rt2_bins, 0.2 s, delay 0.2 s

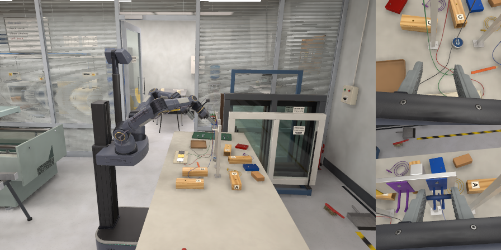R 683 -40 1166, 73 0 -68, 0 -100 0, 39. L 524 239 1127, 65 -10 -75, -14 -99 1, 49. Base. Camera 575 -1801 1637, -4 96 -27, 100 5 1

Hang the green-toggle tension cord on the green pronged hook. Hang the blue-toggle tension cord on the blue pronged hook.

0 128 128 128 128 128 128 130 128 128 128 128 128 128 142 128 128 128
